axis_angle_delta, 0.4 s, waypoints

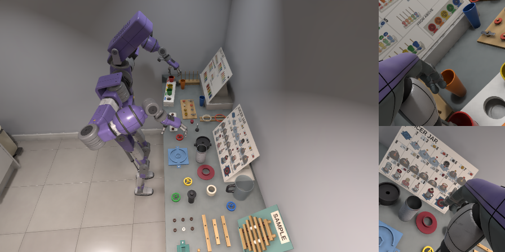R 291 -390 1193, 0 0 -100, 100 0 0, 96, tips 15 -12 123, 21 106 124, 4 106 125, -13 107 122. L 330 473 987, 2 2 -100, -94 34 -1, 58, tips 15 -10 125, 24 -83 126, 7 -83 126, -10 -40 66. Base. Camera 267 -1187 2070, 9 69 -72, 100 -9 4

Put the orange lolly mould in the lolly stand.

right position: 0.0 0.1 0.0
left position: 6.7 -3.3 0.7; rotation: -0.69 0.72 -0.03 1.3; gripper: 5.9; thumb: 0.0 0.1 0.0; index: 0.0 0.0 0.0; middle: 0.0 0.0 0.0; ring: 0.0 0.0 0.0
base: 0.0 0.0 0.0
